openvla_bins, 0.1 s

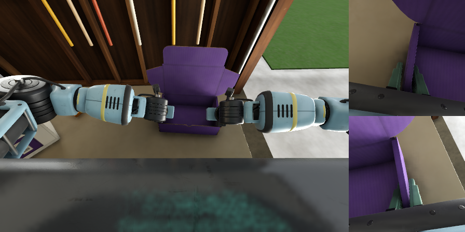R 188 -1 621, 7 4 100, 100 3 -7, 11. L -58 -19 630, 0 1 100, 99 11 0, 20. Base. Head 0 56. Camera 1400, 0 -56 -83

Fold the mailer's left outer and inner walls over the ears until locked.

128 128 128 128 128 128 20 128 129 130 128 128 128 47 128 128 128 128 128
